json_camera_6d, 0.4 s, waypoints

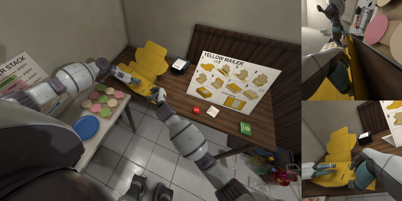R -5 -49 844, -65 -9 76, 60 -67 43, 36, tips 15 30 153, 30 85 155, 6 86 155. L -136 -158 935, 39 -3 92, -84 -42 35, 75, tips 21 -7 153, 30 -99 155, 6 -106 155. Base. Camera 1521, 0 -55 -84
{"right": {"position": [-0.005, -0.049, 0.844], "rotation": [-0.469, -0.734, -0.492, 0.599, -0.673, 0.434], "gripper": 0.036, "thumb": [0.015, 0.030, 0.153], "index": [0.030, 0.085, 0.155], "middle": [0.006, 0.086, 0.155]}, "left": {"position": [-0.136, -0.158, 0.935], "rotation": [-0.372, 0.909, 0.189, -0.840, -0.416, 0.348], "gripper": 0.075, "thumb": [0.021, -0.007, 0.153], "index": [0.030, -0.099, 0.155], "middle": [0.006, -0.106, 0.155]}, "base": [0.000, 0.000, 0.000]}

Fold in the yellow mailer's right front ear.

{"right": {"position": [-0.020, -0.096, 0.863], "rotation": [-0.435, -0.742, -0.509, 0.609, -0.659, 0.440], "gripper": 0.036, "thumb": [0.026, 0.030, 0.154], "index": [0.030, 0.086, 0.155], "middle": [0.006, 0.086, 0.154]}, "left": {"position": [-0.134, -0.148, 0.943], "rotation": [-0.372, 0.913, 0.167, -0.841, -0.407, 0.356], "gripper": 0.074, "thumb": [0.031, -0.014, 0.154], "index": [0.032, -0.110, 0.155], "middle": [0.006, -0.106, 0.155]}, "base": [0.000, 0.000, 0.000]}
